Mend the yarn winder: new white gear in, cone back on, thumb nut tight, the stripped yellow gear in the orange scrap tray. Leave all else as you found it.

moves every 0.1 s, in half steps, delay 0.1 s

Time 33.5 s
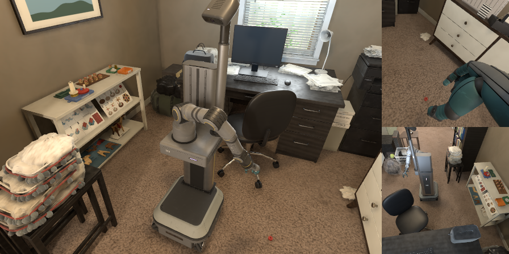C534 R594749496495595530599509488031t513510604i513569605m505537563e531636466

B497554550
B497550547
B498545543
B498541539
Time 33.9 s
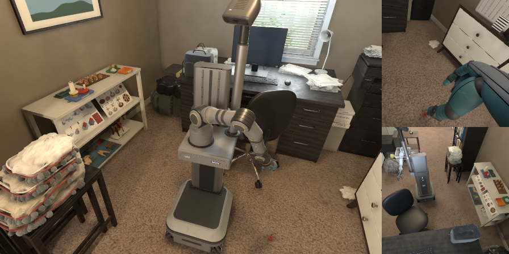C534 R619749503490595529600509503031t513510604i513569605m505537563e561636464

B498536534
B498531529
B499526524
B499521520
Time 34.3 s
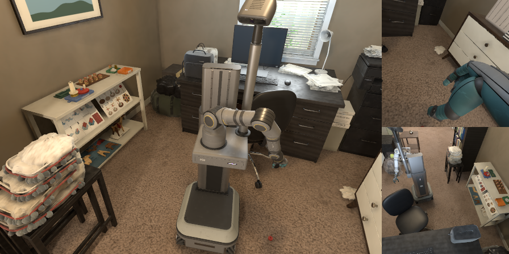C534 R635749509487595528599509513031t513510604i513569605m505537563e581636465

B500515515
B500510510
hold
hold
